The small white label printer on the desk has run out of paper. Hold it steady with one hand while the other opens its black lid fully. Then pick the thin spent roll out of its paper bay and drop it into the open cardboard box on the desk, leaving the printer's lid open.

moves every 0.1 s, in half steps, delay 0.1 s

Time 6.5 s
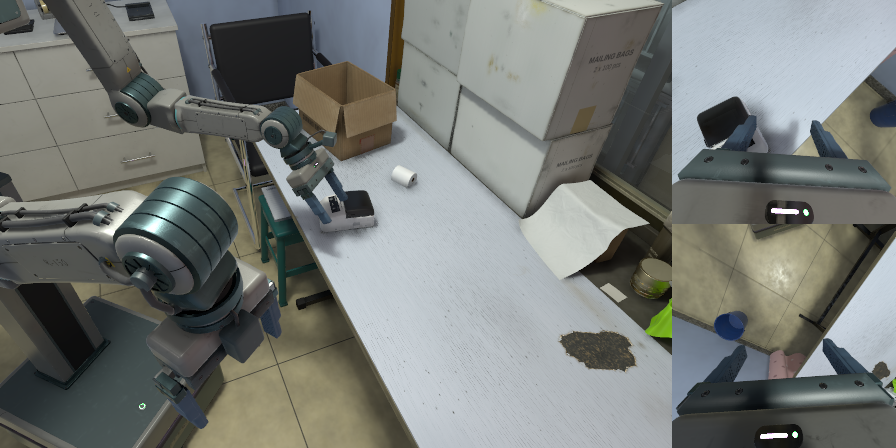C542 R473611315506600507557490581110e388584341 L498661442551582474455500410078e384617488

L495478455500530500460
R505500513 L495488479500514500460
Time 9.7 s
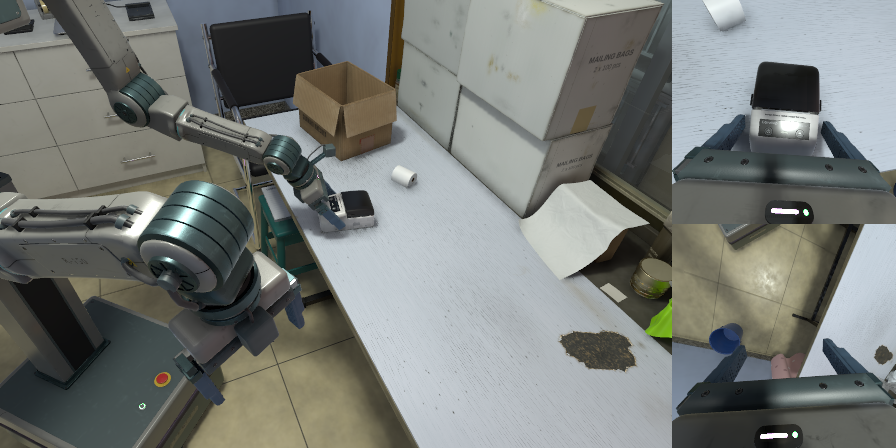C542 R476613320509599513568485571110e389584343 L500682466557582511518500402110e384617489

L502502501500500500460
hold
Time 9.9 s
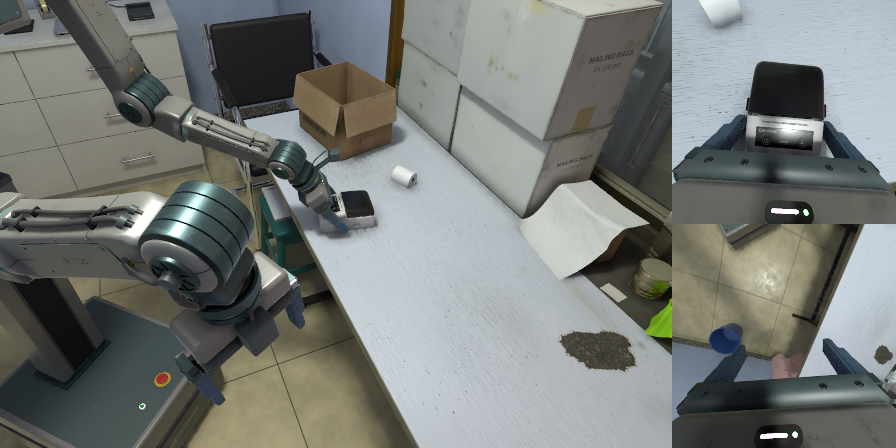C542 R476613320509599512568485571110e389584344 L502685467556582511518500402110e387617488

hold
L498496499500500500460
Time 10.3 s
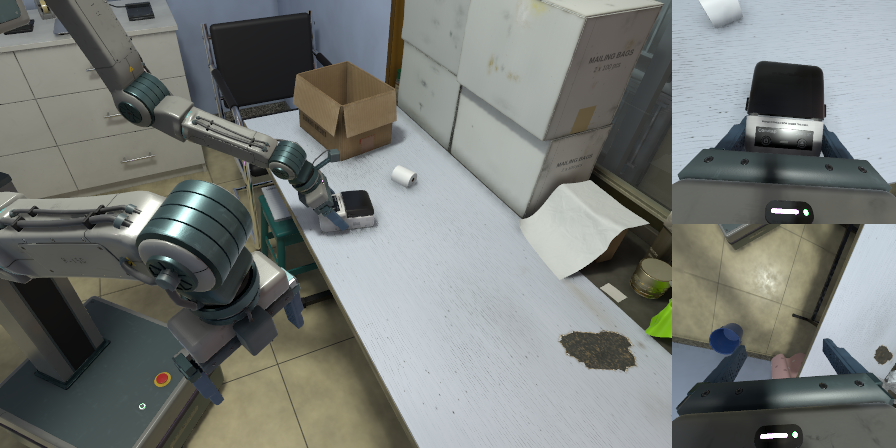C542 R476613320509599513568485571110e389584344 L502685467556582511518500402088e387617488

L497496500500500500490
hold
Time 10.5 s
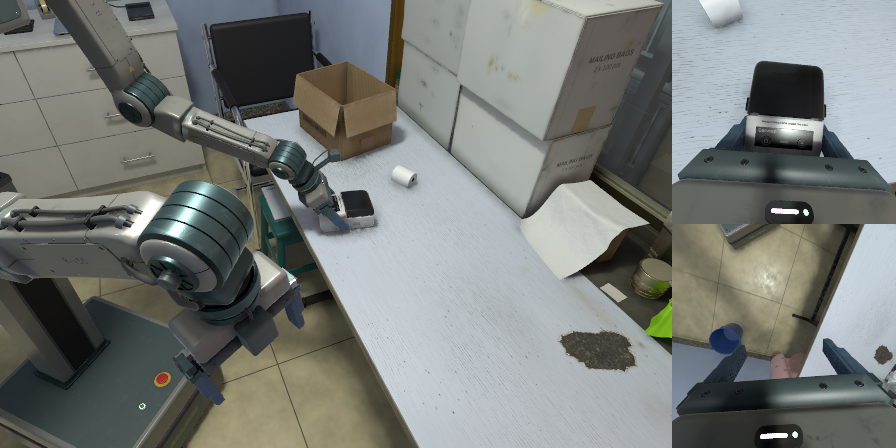C542 R476613320509599513568485571110e389584344 L502685467556582510518500402088e387617488

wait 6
L496472499
L495450497500502500500
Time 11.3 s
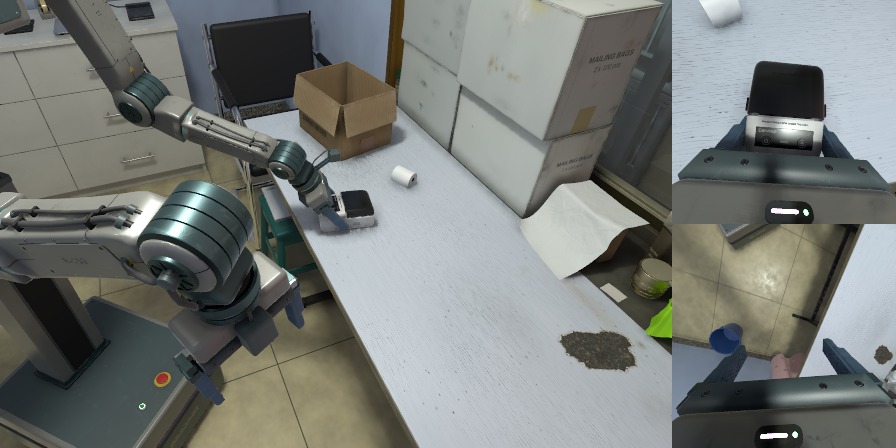C542 R476613320509599513568485571110e389584344 L502685467556582510518500402088e387617488

L496428482500510500500
L492422467500522500500
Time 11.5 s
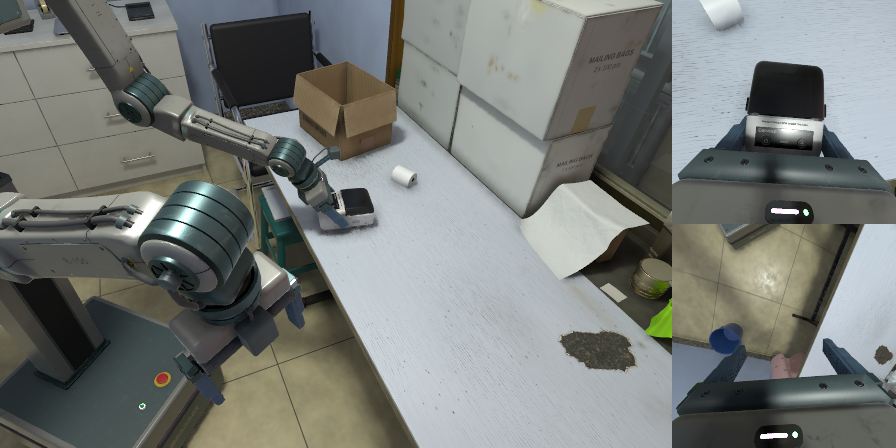C542 R476613320509599513568485571110e389584344 L501681467556582510518500402088e386617489

L490432449501534498500
L488450437501540498500
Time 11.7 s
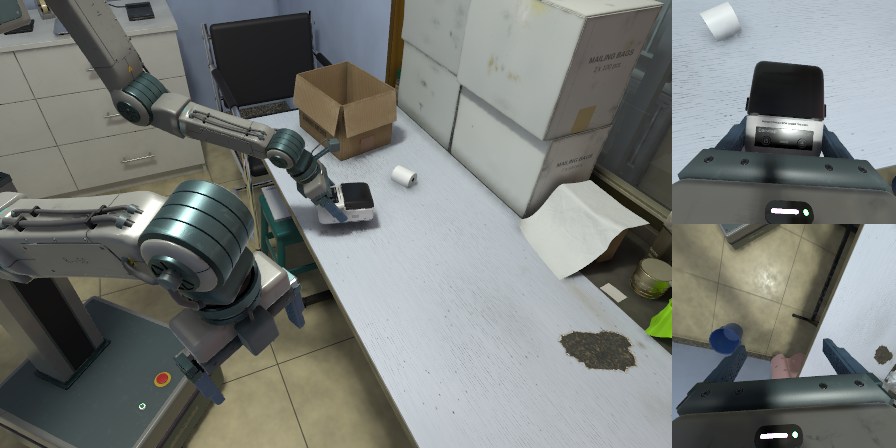C542 R476613320509599512568485571110e389584344 L501675464556582508513500401088e384617490

L486466431498544499500
R497498500 L487470429498546499500
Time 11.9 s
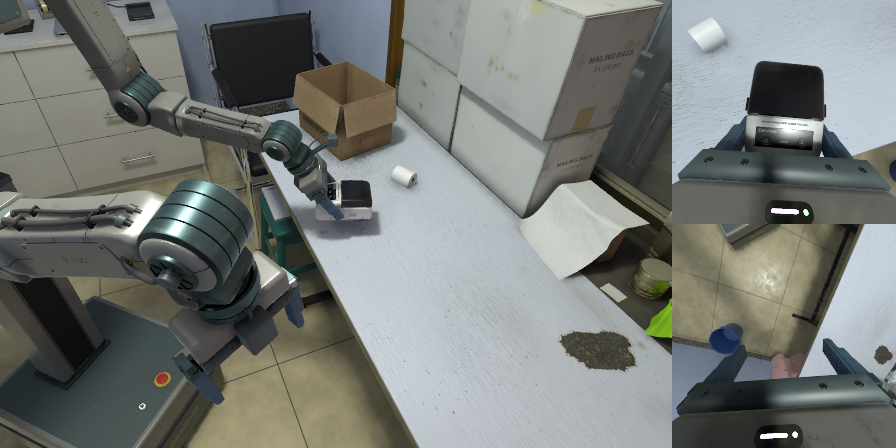C542 R476613320509599512568485571110e389584344 L500671459557582501501501400088e383617489

R498498506502506501500 L486470426498550499500
R497500515506510502500 L486468423500552500500
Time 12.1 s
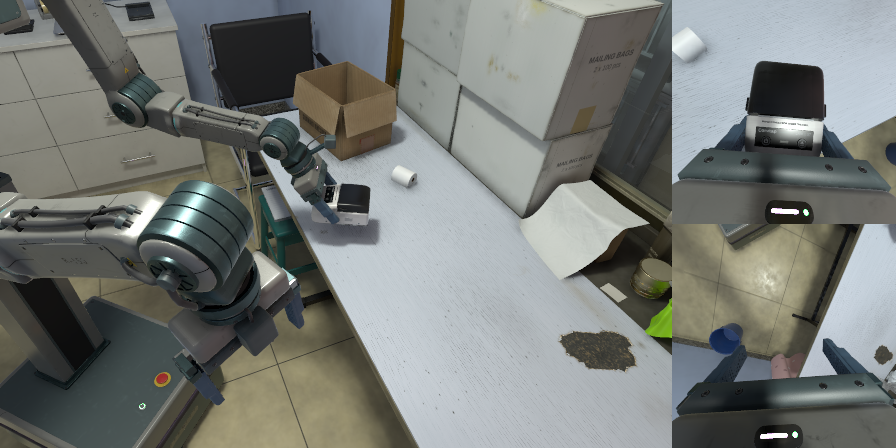C542 R476613320509599513568485571110e389584344 L499668453557582493487500401088e382618489

R498502523509518504500 L485470425500550500500
R498504530513522507500 L487470429500546500500
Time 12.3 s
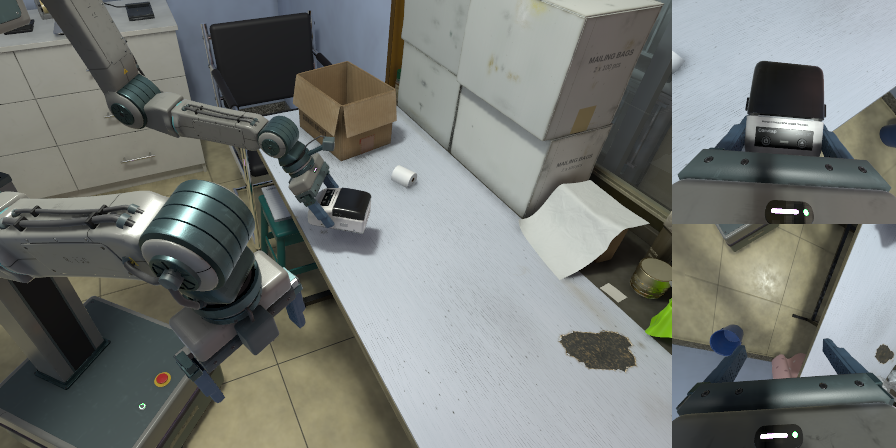C542 R476613321509599513570484569110e389584344 L498666447555582484472500404088e382618487

R500504537514528508500 L487472429500546500500
R501504543517532507500 L486470426498548499500
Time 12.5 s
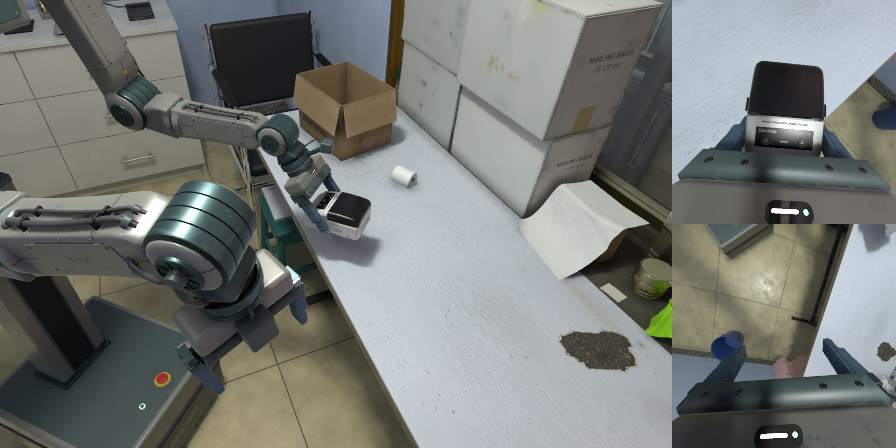C542 R476614323508598516575483564110e389584344 L497664441552582477458501409088e383618486

R501506547519536508500 L486468423498550499500
R499506549520536510500 L486468423498550499500
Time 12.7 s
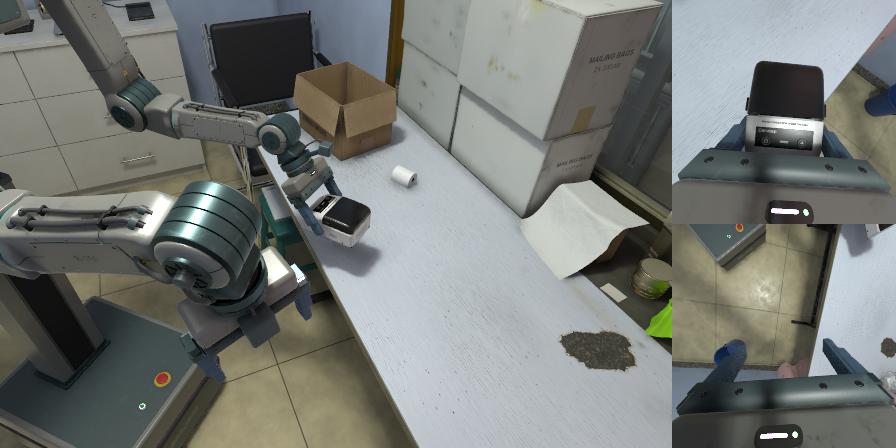C542 R477615327508598520581482556110e390584345 L496662434548582470446501416088e384617483

R501506547520536510500 L488468427500548500500
R501506547519536508500 L489470430500546500500
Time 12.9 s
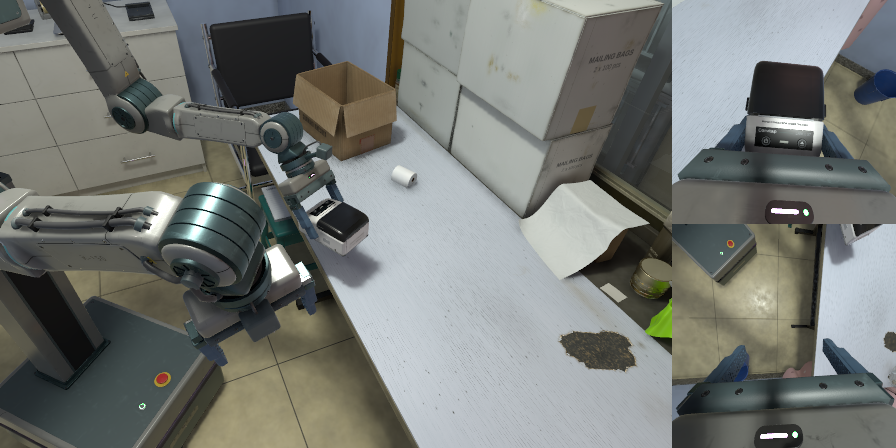C542 R477615331507597525587482546110e390584347 L495660428543582462434500425088e386617481

R503508547517536510500 L487470429500548500500
R502506548519536508500 L486468423498550499500
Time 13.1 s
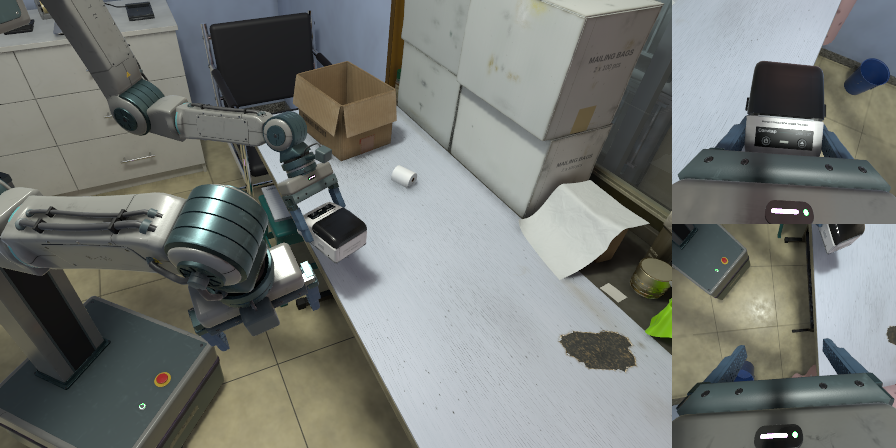C542 R477616335508595530592482535110e389585348 L494657421537582457424500435088e388616478

R502504548520536510500 L488468425498550499500
R502506548520536510500 L488470427500548500500
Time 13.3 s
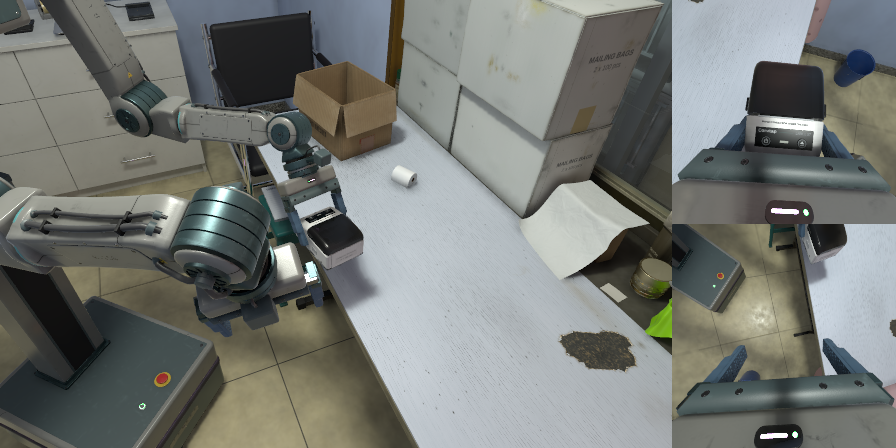C542 R478617339508594534596483524110e389585349 L493655415530582452415500447088e391615474

R502506548520536510500 L489470430500546500500
R502506548519536508500 L487470429500546500500
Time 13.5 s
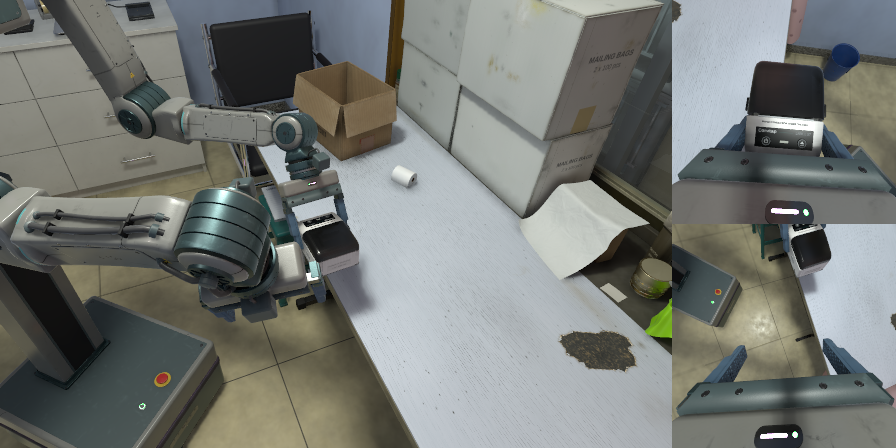C542 R479618343510592539598485512110e389586350 L492653408523582448408500460088e394614470

R503504547519536508500 L486470423500548500500
R503504547519536508500 L487468422498550499500
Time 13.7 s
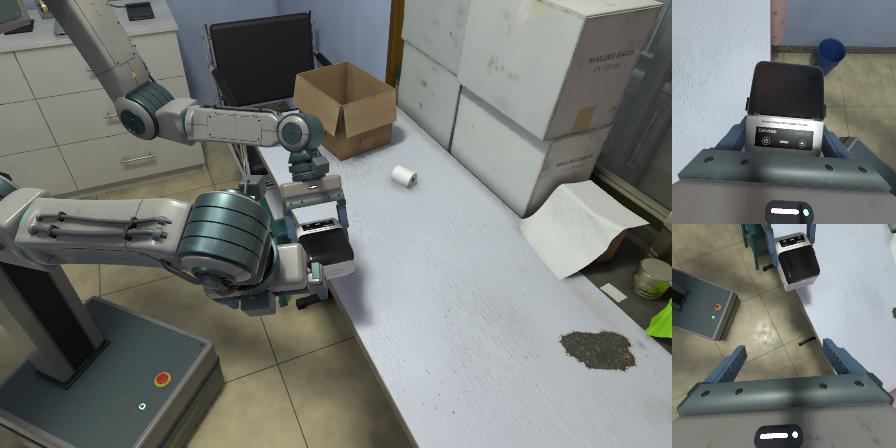C542 R479619347512590543599487500110e388588352 L491651402515582445404500474088e398612466

R503506547519536508500 L488468425498550499500
R503506544519534508500 L487470429500548500500
